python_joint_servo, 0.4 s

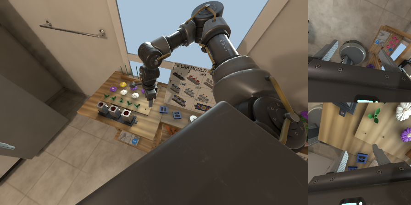R joints 104 35 -116 122 -65 0 -81, 449 -223 146, 2 7 -100, 97 -26 0, 67. L joints 120 55 -129 106 -72 12 -1, 481 440 202, 0 0 -100, 68 -74 0, 110. Torso joints 813. Base. Head -34 54. Camera 111 -40 650, 49 -33 -81, -56 -83 0
right.servo_j([1.815, 0.613, -2.024, 2.127, -1.136, -0.006, -1.412])
right.gripper.move(0.067)
left.servo_j([2.094, 0.967, -2.253, 1.847, -1.263, 0.209, -0.017])
left.gripper.move(0.110)
torso.move(0.813)
base.move(0.000, 0.000, 0.000)
head.move(-0.589, 0.940)

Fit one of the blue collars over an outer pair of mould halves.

right.servo_j([1.637, 0.953, -2.085, 2.192, -1.004, -0.267, -1.365])
left.servo_j([2.092, 0.968, -2.255, 1.841, -1.261, 0.209, -0.023])
